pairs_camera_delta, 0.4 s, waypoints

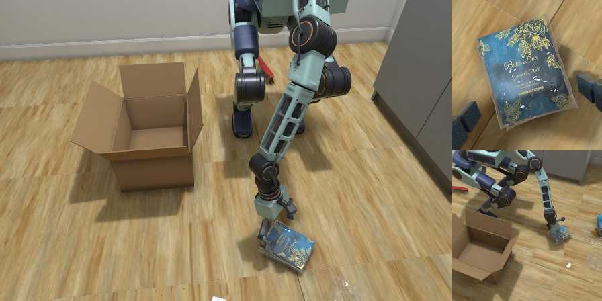R 176 272 997, 25 81 54, -60 56 -57, 138. Camera 951, 0 -71 -70

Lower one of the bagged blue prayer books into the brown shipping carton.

position x=-5 y=+10 z=+10 rotation rx=+0.5 ry=-1.4 rz=-0.7
